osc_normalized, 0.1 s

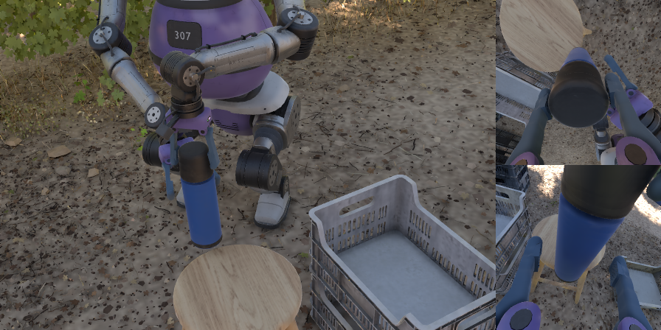R 609 250 613, 59 69 -43, 76 -65 0, 100. L 636 282 716, 3 1 -100, 15 -99 0, 76. Camera 1499 849 1414, -73 -37 -58, -41 91 -7

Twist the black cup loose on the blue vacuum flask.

[0.000, 0.000, 0.000, 0.000, 0.000, 0.000, -1.00, -0.050, -0.053, 0.004, -0.007, 0.000, -0.005, -0.33]
